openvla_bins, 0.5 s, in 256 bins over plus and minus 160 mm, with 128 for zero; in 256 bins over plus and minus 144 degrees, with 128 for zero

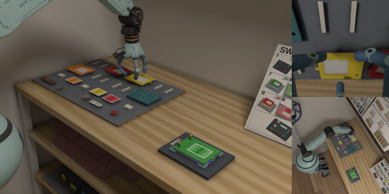R -52 -93 1384, 3 87 48, -29 -46 84, 75, tips 0 -35 137, 31 18 137, -57 33 146. Base. Camera 580, 2 -90 -44

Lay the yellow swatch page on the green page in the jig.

128 128 128 128 128 128 150 128 128 128 128 128 128 120 133 127 128 128 128
